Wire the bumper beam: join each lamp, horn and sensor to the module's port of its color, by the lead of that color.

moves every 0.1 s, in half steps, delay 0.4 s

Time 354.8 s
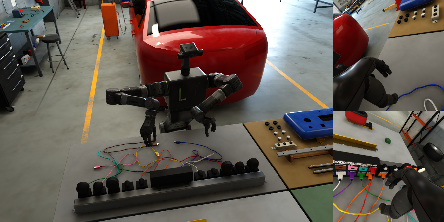C534 R465745540512599493458499409044t515517624i523576625m507576626r490541566l479539560e407704608 L558766583510599491434500425050t515486625i523421626m507421625r490460566l479461559e597688608

B496445448
B496450453
B497455457
B498461463
B498468470
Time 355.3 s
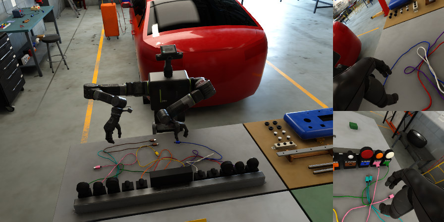C534 R409744550510599491441499420044t515517624i523576625m507576626r490541566l479539560e366704628 L510766574509599489421500439050t515486625i523421626m507421625r490460566l479461559e553688591

B499476478
B500485486
hold
hold
hold
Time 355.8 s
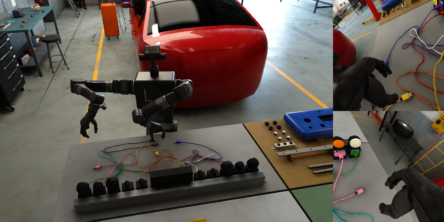C534 R372744564509599489430499429044t515517624i523576625m507576626r490541566l479539560e339703648 L474766573507599488413500451050t515486625i523421626m507421625r490460566l479461559e518688583

hold
hold
hold
hold
hold
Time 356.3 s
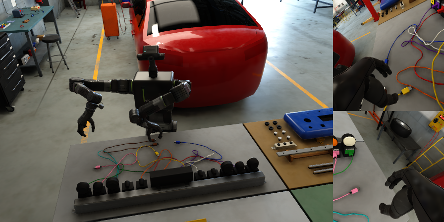C534 R369744566508599489429498430044t515517624i523576625m507576626r490541566l479539560e335703651 L472766573506599488412500452050t515486625i523421626m507421625r490460566l479461559e513688583

hold
hold
hold
L502518501t500493500i500506500m500506500
L504540498500498500500t500488500i500511500m500512500
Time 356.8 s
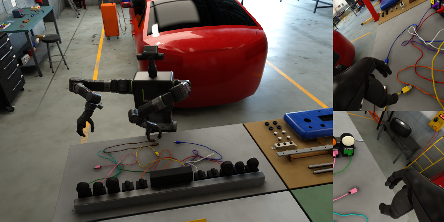C534 R368744566508599489429499430044t515517624i523576625m507576626r490541566l479539560e334704652 L471766573507599488412500452050t515486625i523421626m507421625r490460566l479461559e512688583

L505564494t500494499i500503499m500503499e497554482
L506580492500496500500t501482496i499508498m499508497r500500498l500500498e499570479
L506588492t500498500i500504500m500504500r499500500l500500501e499578479
L505582494499496502500t500499501i501503501m500503501l500500501e503578484
L504564498t500505501m500499501r500500501l500500501e500560490
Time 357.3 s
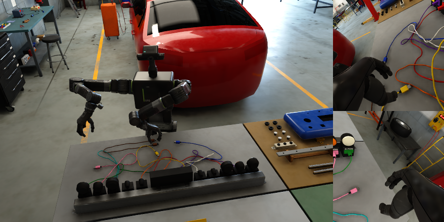C534 R368744566508599489429498430044t515517624i523576625m507576626r490541566l479539560e335704652 L471771573507599488412500452035t515478625i523428626m507429626r490460566l479461559e511691582

L504544501t501486496i499507498m500506498r500500499l500500499e494540495
L503528503t500499500i500502500m500501500r501500500l501500500
L502516501t500502501
L502506501t499508502i501497501r500500501
L502502501i500499500
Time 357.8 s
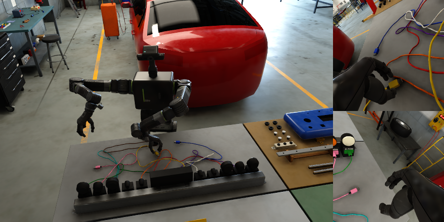C534 R368744566508599489429499430044t515517624i523576625m507576626r490541566l479539560e335704652 L472792571507599489414500449027t515473624i524432626m506432625r490460566l479461560e512709577

Lt500501500
hold
hold
L503496503t500495500i500505500m500505500
L505496504
Li500505500m500505500
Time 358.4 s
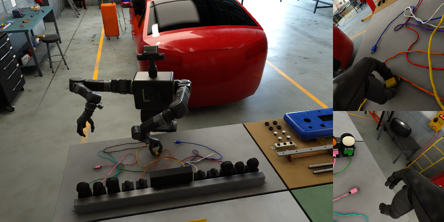C534 R368744566508599489429498430044t515517624i523576625m507576626r490541566l479539560e335704652 L472795571507599488414500449025t515473624i524433625m506433625r490460566l479461560e511712577

L504498501t500496500i500506500m500505500
Lt500501500m500505500
Lt500498499i500501499m500501499
L503500503t501492498i499502499m500501499r500500498l500500499
L503502503t501486496i499503498m500502498r500500497l500500497
L502506501m500504498
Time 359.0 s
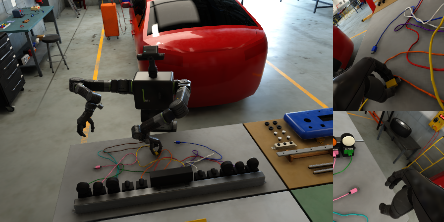C534 R368744566508599489429499430044t515517624i523576625m507576626r490541566l479539560e335704652 L472795571507599488414500449016t515469625i524439626m506438625r490460566l479461560e512712577

L502508501i499506498m499505498r500500497l501500497
L502506501r500500497l501499497
L502502501500500500500
Lm500505499r500500497l500500498
Lr500500497l500500498
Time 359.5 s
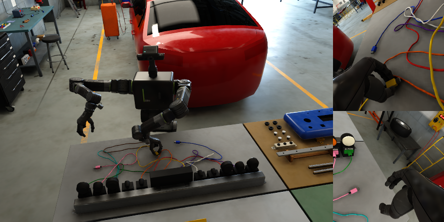C534 R368744566508599489429498430044t515517624i523576625m507576626r490541566l479539560e335704652 L472795571507599488414500449014t515468624i524439625m507439625r490460564l479461557e512712577

hold
L502502501
Lr500499498l500499498
L502498501t502482494i499509497m499508497l500499499
L502492501t503475490i498513495m499512495
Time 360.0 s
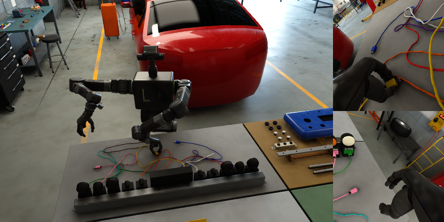C534 R368744566508599489429499430044t515517624i523576625m507576626r490541566l479539560e335704652 L472795571507599488414500449014t515468624i524440625m506439625r490460560l479460554e511712577

L502474501t503474490r499498499l500499499
L503448503498500499500
L507420501494504498500
L513396500490508497500r500499499
L517380498485512493500
L523370498481514492500
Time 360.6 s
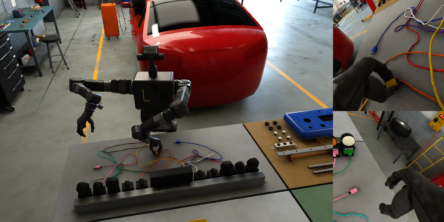C534 R368744566508599489429499430044t515517624i523576625m507576626r490541566l479539560e335704652 L472793571507599488414500449012t515467624i524440625m506439625r490459557l478459552e512711577

L525370498476516491500e511390540
L525368498476518491500e507378555
L525368498476518491500e505376569
L525368498478516492500e515392572
L531376494477516494500e520404579
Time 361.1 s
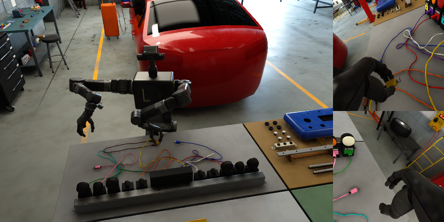C534 R368744566508599489429499430044t515517624i523576625m507576626r490541566l479539560e335704652 L475766570510597477410499457012t515467624i524440625m506439625r490457556l478458551e517693580

L539384491478516495500e534420575
L557408485484516494500
L583440475489516494500e577472535
L607470464495516493500e587478539
L621488457501516493500e596490538
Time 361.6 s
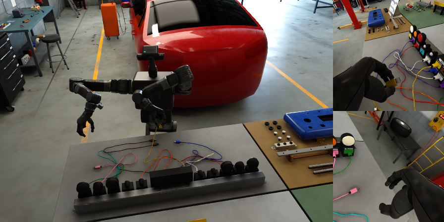C534 R368745566508599489429499430044t515517624i523576625m507576626r490541566l479539560e335704652 L482732568511589455404497472012t515467624i524440625m506439625r490457556l478458551e521663598

L625496458501514493500e604510529
L628500458501514493500e614532519
L628500455501516493500e614542522
L631500455502516491500
L627500457499514492500e605560530
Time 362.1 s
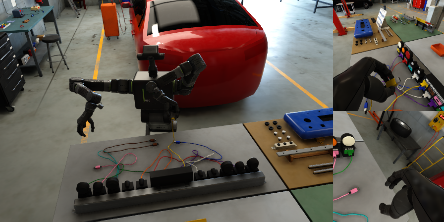C534 R368744566508599489429498430044t515517624i523576625m507576626r490541566l479539560e335703652 L504718560508584447401500487012t515467624i524440625m506439625r490457556l478458551e542654610

L620500459499514492500e601572529
L602500465499512494500e583574522
L573500475498508496500e557556516
L541500488498504496500
L515498494
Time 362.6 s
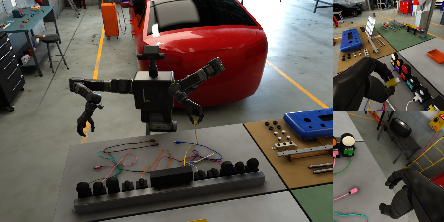C534 R368744566508599489429498430044t515517624i523576625m507576626r490541566l479539560e334704652 L537718549505585447400507501012t515467624i524440625m506439625r490457556l478458551e572665617

hold
L500498500
hold
B500501501
B499507510
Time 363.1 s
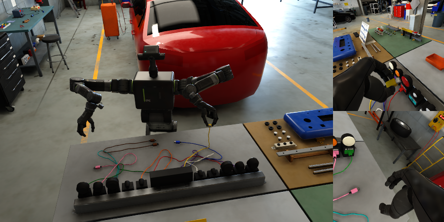C534 R368744566508599489429498430044t515517624i523576625m507576626r490541566l479539560e334704652 L553718543505584446401511508012t515467624i524440625m506439625r490457556l478458551e585677621

B497518527
B495530545
B493538555
B493540558
B494536552
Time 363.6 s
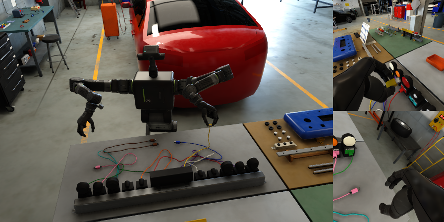C534 R370745565509599489429499429044t515517624i523576625m507576626r490541566l479539560e336704651 L555718544506584446401511506012t515467624i524440625m506439625r490457556l478458551e587677622

B496527540
B497515524
hold
hold
hold
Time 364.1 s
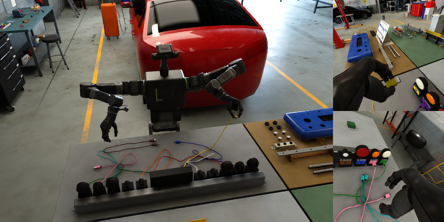C534 R413744550509599491445498417044t515517624i523576625m507576626r490541566l479539560e360703628 L599719565515584448401510487012t515467624i524440625m506439625r490457556l478458551e612677648

hold
hold
hold
hold
L497498500
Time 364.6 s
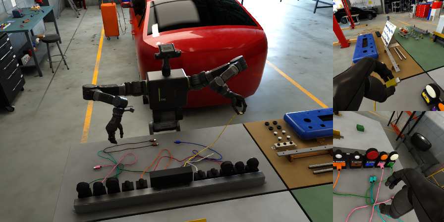C534 R418745548511599492448499415044t515517624i523576625m507576626r490541566l479539560e365704624 L603717571518584449402511483012t515467624i524440625m506439625r490457556l478458551e616677654

hold
hold
hold
hold
L504516493504500501500
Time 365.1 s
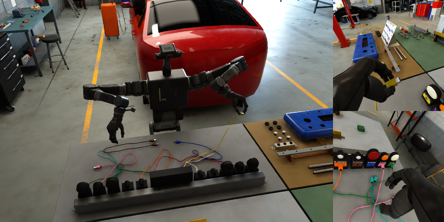C534 R420744548511599492448498415044t515517624i523576625m507576626r490541566l479539560e366704624 L605718571518584449402511483012t515467624i524440625m506439625r490457556l478458551e617677654

L506536484507500504500
L508566468513500506500
L513592453519500508500
L515610445524500509500e492542428
L514616442524500509500e494560425
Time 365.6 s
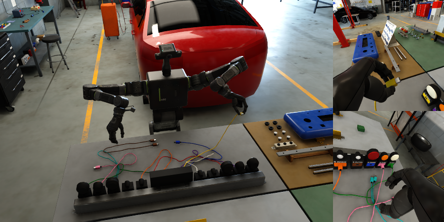C534 R419744548511599492448498415044t515517624i523576625m507576626r490541566l479539560e366704624 L605719570518585450402511483012t515467624i524440625m506439625r490457556l478458551e616677653

L514620442524500512500e490566424
L516618443524500512500
L514614442522500511500e473566426
L513612443521500509500e469574428
L512602445515498507500e461564431
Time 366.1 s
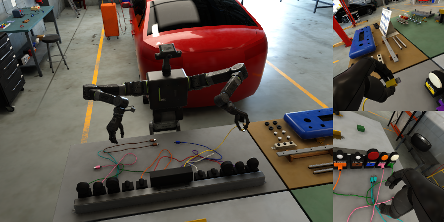C534 R419744548511599492448498415044t515517624i523576625m507576626r490541566l479539560e366704624 L607743559512593465401507485012t515467624i524440625m506439625r490457556l478458551e615686638

Re500498500 L511586446509498502500e456554440
L510564454503496500500
L506544461
L505520473
L504508485
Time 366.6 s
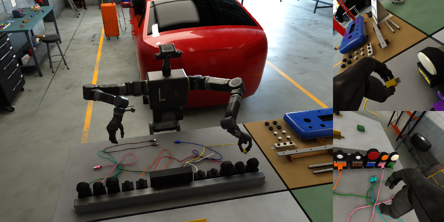C534 R419744548511599492448498415044t515517624i523576625m507576626r490541566l479539560e366704624 L611774544503599485401501484012t515467624i524440625m506439625r490457556l478458551e607703619

L504500495
hold
hold
hold
L501498496500498500500
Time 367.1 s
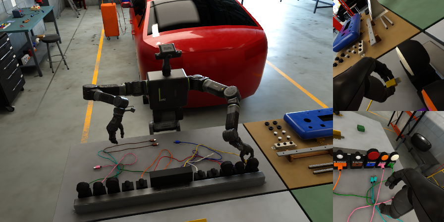C534 R419744548511599492448498415044t515517624i523576625m507576626r490541566l479539560e366704624 L612785535503599487402501482012t515467624i524440625m506439625r490457556l478458551e599711611

L502500488
L503502481
L505502478
L504500480499498502500
L501498486
L500498490
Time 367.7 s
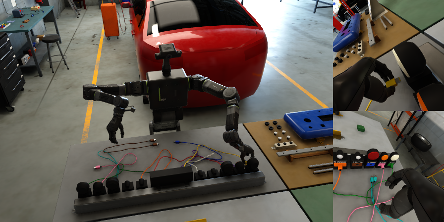C534 R419744548511599492448498415044t515517624i523576625m507576626r490541566l479539560e366704624 L612785533504599487402501482012t515467624i524440625m506439625r490457556l478458551e598712609

L502498494
L501498496
hold
hold
L501500496497502500500
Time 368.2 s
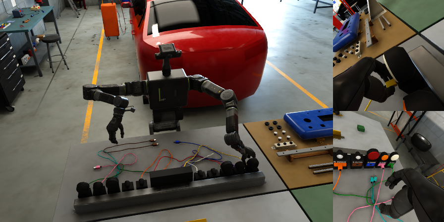C534 R419744548511599492448498415044t515517624i523576625m507576626r490541566l479539560e366704624 L613786529503599487402500480012t514467624i524440625m506439625r490457556l478458551e593715606

L501500493496502499500
Lt505475490i498514495m500513494
L501498493500500500500
L501498496502500501500
L500498500
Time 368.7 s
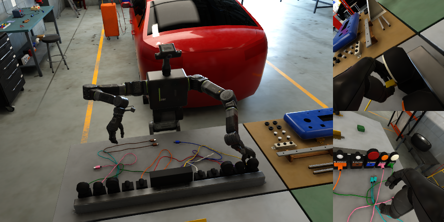C534 R419744548511599492448498415044t515517624i523576625m507576626r490541566l479539560e366704624 L613786528503599486402500481012t513467624i524440625m506439625r490457556l478458551e593715606

hold
hold
hold
Lt503487496i498507498m499507497
Lt499500500i500501500m500501500
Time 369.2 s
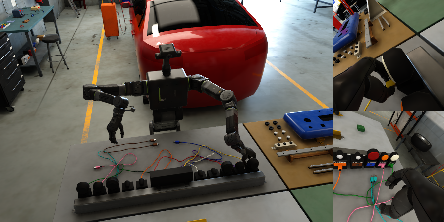C534 R419744548511599492448498415044t515517624i523576625m507576626r490541566l479539560e366704624 L613786528503599486402500481012t514467624i524440625m507439625r490457556l478458551e592716606

Lt500501500i500499500m500499500
Lt500501500i500498500m500498500
Lt500501500i500498500m500498500
Lt500502500i500498500m500497500
Lt500503500i500497500m500497500
Lm500498500
Lt501501500r500502502l500501501
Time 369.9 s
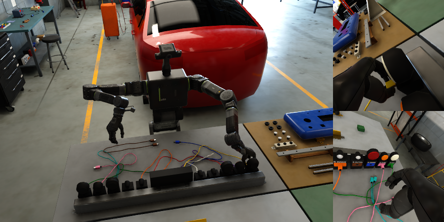C534 R419744548511599492448498415044t515517624i523576625m507576626r490541566l479539560e366704624 L613786528503599486402500481016t514469624i524438625m507437625r490457556l478458551e593715606

Li500499500r500502506l501502505
L502498507t501500500r500500505l500501504
L500498516500502500500r500501504l500501503
L497498526500504500500r500500502l500500502
L495498535500504500500r500500502
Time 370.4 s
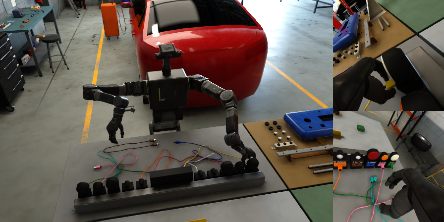C534 R419744548511599492448498415044t515517624i523576625m507576626r490541566l479539560e366704624 L613786528503599486402500481023t514472624i524435625m507434625r490458556l478459551e593715606

L495498537502504501500r500500502
L494498532502504501500r500500502l500500502
L496496520r500500502
L500498510500502500500r500500502
Ll501500501
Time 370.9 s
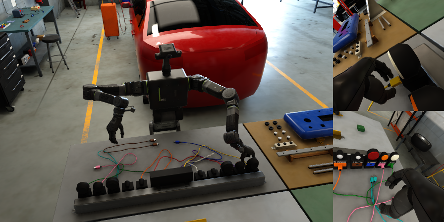C534 R419744548511599492448499415044t515517624i523576625m507576626r490541566l479539560e366704624 L612786532503599486401501483023t515472624i524434625m507434625r490459562l478460556e597713609

Ll501500501
hold
Lt500498500i500503500m500503500l500501501
L500500503t500496500i500505500m500505500
L500502500t500496500i500505500m500505500
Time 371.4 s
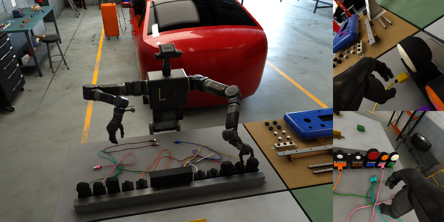C534 R419744548511599492448499415044t515517624i523576625m507576626r490541566l479539560e366704624 L612786537502599486401500485023t515472624i524434625m507434625r490459565l478460558e601711612

Lt500496500i500506500m500505500
L501502498t500496500i500506500m500505500
L500502500i500506500m500505500
L500500500t500496500i500506500m500505500
L501498498t500496500i499506500m500505500
L503498497t500496500i499501499m500505500
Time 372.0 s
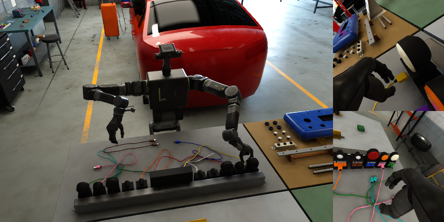C534 R419744548511599492448498415044t515517624i523576625m507576626r490541566l479539560e366704624 L612786536502599486401500485012t515467624i524441626m507440625r490459566l478461559e601711612

L502498491t500495500m500506500
L503496484t501494500m500506500
L502494478t502493499
L501492477m499503498
L499492476t504480493i499508497m498509494r500500499l501499499
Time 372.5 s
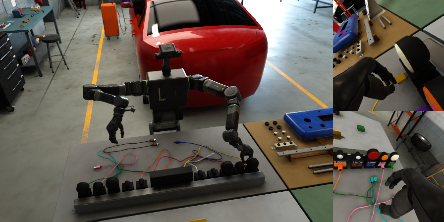C534 R419744548511599492448498415044t515517624i523576625m507576626r490541566l479539560e366704624 L612787536502599487401500485002t514464625i524446626m507448626r490459566l478461559e600712612

L499492476t506467485i497515494m498516490r500500497l501500497
L498494480t509458477i496520491m498521486
L497496485r500500497l501500497
L498498493t509460478m498521487r500500497l501499497
L496498499
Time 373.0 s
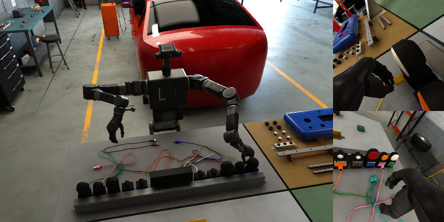C534 R419744549511599491448498415044t515517624i523576625m507576626r490541566l479539560e366704624 L613786534503599488401501484000t511462625i523446625m505450626r490459565l479461559e597714609

L494498498t509460478r500500497l500500498
Ll500500498
Lr500499497l500500498
Ll500499498
hold
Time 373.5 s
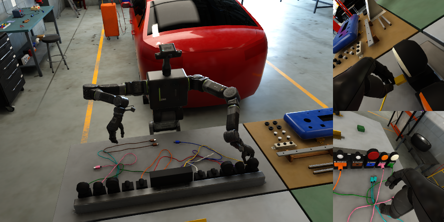C534 R419744548511599492448498415044t515517624i523576625m507576626r490541566l479539560e366704624 L613786534503599487401501485000t512461625i524447625m507450626r490460561l479460554e598713610

L495496491r499499498
L496496486l500499499
L495494481r499499499
L493494474t509459478r500499499
L493494471
L489494473
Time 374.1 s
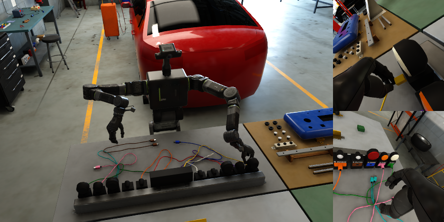C534 R419744548511599492448498415044t515517624i523576625m507576626r490541566l479539560e366704624 L613786534503599487401501484000t512461625i524447625m507450626r490459557l479459552e599713610

Lr500499500
Li495519491
L494494479
L494492479
L497492479
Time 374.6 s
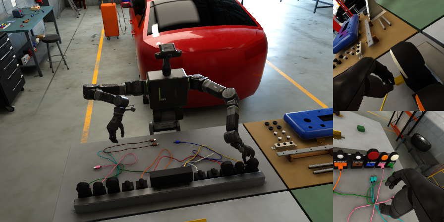C534 R419744549511599491448498415044t515517624i523576625m507576626r490541566l479539560e366704624 L613786533503599488401501484000t511461625i524447625m507450626r490457556l478459551e596714608

L498494480
hold
L499496479
L499498479
L497498479
L495500481
L496500486
L496500492
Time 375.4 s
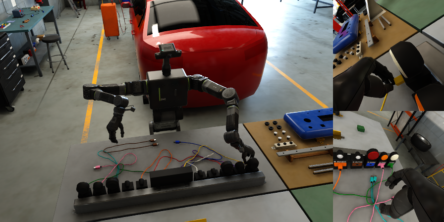C534 R419744549511599491448498415044t515517624i523576625m507576626r490541566l479539560e366704624 L613786533503599488401501484000t511461625i524447625m507450626r490457556l478459551e596714608

L496500499
L496498502
L496498502
hold
hold
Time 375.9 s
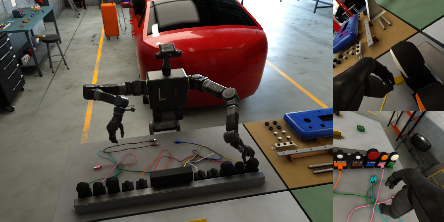C534 R419744549511599491448498415044t515517624i523576625m507576626r490541566l479539560e366704624 L613786533503599487401501484000t511461625i524447625m507450626r490457556l478459551e597714609

hold
Lt508460478
Lt506473487i497509495m498510492r500501502l500501501
L498498499t504500497i500492499m500489498r500503504l501502505
Lt503520500i500480500m501477499r500501506
Lt503525500i501479500m503473501r500501505l500501504
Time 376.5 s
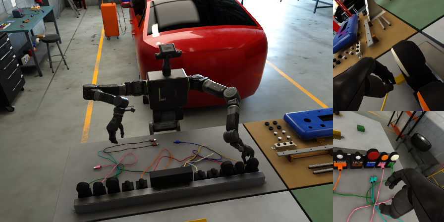C534 R419744548511599492448498415044t515517624i523576625m507576626r490541566l479539560e366704624 L613786534503599487401501485000t512461625i524447625m507450626r490457556l478459551e599713610

Lt502524501i499479500m502480501
Lt500510500i499492500m501492500r500500502l500500502
Lt500501500i499499500m500498500r500500502
L500498503r500500502l501500502
Lr500500502
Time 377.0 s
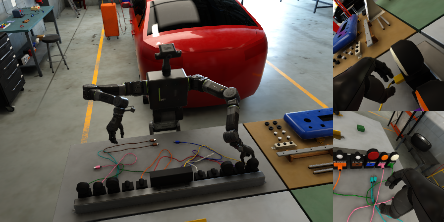C534 R419744548511599492448499415044t515517624i523576625m507576626r490541566l479539560e366704624 L612786533502599487401500485028t515474624i525431625m506431625r490459562l479461556e598713610

Ll500500502
Lr500501501
Lr500501501l500500501
hold
L500492503
L500476510
L497458519
L487438531
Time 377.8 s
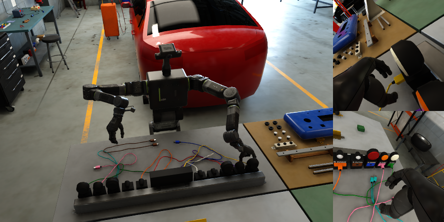C534 R419744548511599492448498415044t515517624i523576625m507576626r490541566l479539560e366704624 L612786533502599486401500485044t515483624i524424625m506423625r490460566l478461560e599713610

L470426540
L437436539500498500500
L406456529e482464493
L381476518502498501500e460474472
L366484514502498501500
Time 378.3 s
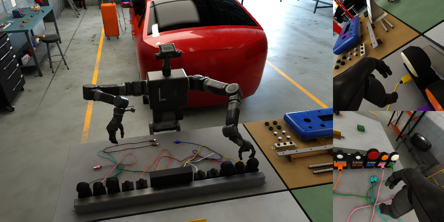C534 R419744548511599492448499415044t515517624i523576625m507576626r490541566l479539560e366704624 L610776538502599486401500485044t515483624i524424625m506423625r490460566l479461560e602708613

L362490513500496500500
L363488511
L369490511502498501500
L379490511502498501500
L409494510
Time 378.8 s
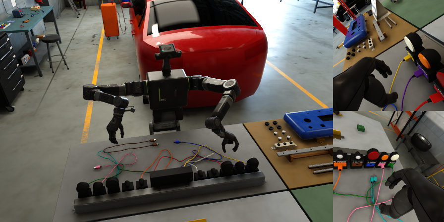C534 R419745548511599492448499415044t515517624i523576625m507576626r490541566l479539560e366704624 L583768544503599486401500484044t515483624i524424625m506423625r490460566l479461560e597699612

L442496507500498500500e456490484
L473496504e474486494
hold
hold
hold
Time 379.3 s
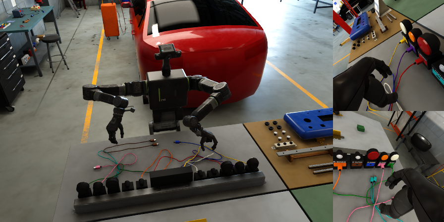C534 R419744548511599492448499415044t515517624i523576625m507576626r490541566l479539560e366704624 L553766546503599487402501481044t515483624i524424625m506423625r490460566l479461560e580699602

hold
B500498499
B501492497
B502483493
B503474489
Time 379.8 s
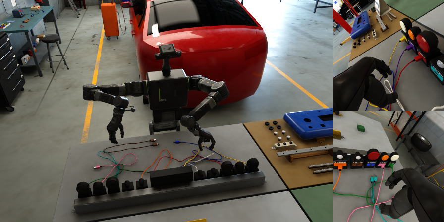C534 R419744548511599492448498415044t515517624i523576625m507576626r490541566l479539560e366704624 L551766546503599486402500481044t515483624i524424625m506423625r490460566l479461560e577697601

B504465485
B505458482
B505452480
B505448478
B506444476
